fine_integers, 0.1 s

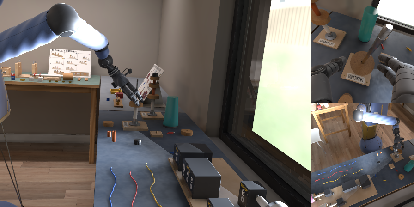R 866 -55 154, 64 6 -77, 22 -97 11, 89, tips 0 -56 176, 15 55 178, -15 56 178. Base. Camera 684 -1747 529, 17 96 -22, 99 -15 7
86569,-5476,15372,29025,3838,10579,8924,0,-5638,17644,1517,5499,17815,-1517,5572,17779,0,0,0

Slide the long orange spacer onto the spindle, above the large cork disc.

84913,-5540,17303,29026,3854,10557,8940,0,-5666,17643,1517,5486,17800,-1517,5531,17779,-3,-5,3
